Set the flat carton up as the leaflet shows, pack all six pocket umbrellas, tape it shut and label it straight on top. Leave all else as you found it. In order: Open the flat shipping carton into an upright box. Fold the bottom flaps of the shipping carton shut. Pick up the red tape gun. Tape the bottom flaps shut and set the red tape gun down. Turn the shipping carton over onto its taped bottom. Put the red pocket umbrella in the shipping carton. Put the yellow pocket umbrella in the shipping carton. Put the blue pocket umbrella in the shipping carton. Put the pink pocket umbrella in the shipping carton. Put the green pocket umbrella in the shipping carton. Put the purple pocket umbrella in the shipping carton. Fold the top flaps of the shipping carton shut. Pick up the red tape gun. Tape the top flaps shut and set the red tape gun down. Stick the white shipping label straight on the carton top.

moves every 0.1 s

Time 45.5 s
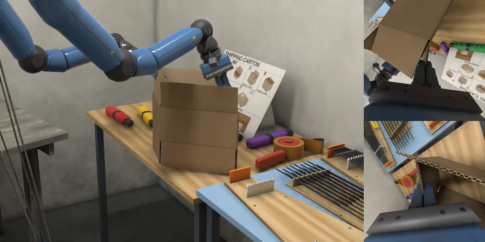C520 R538637699540591494409539484007e454598652 L484636746579548462522535591007e374611721

R494502506500517494500 L513498497508496498500
R495502507500516495500 L512500496507497497500
R495503506500515496500 L511501496507497497500
R496504504499511497500 L508502497505498498500
R497504503499506498500 L505502498503499499500
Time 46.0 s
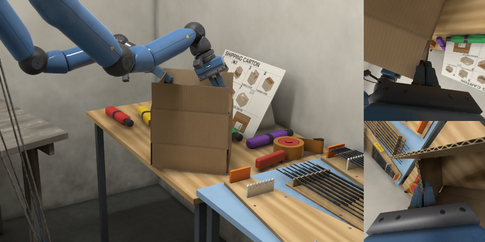C520 R535639703545587481413547512007e453596658 L490637744582551473519522596007e375611718

R498503502500503500500 L502502499
L501502499
R500502499
hold
hold
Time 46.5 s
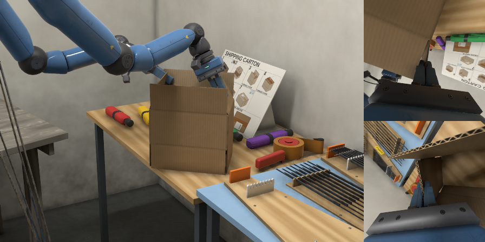C520 R535640703545587480414548515007e453595658 L491637744582550474518520596007e375611718

hold
L501501500500500500513
hold
hold
L501501500500499500500
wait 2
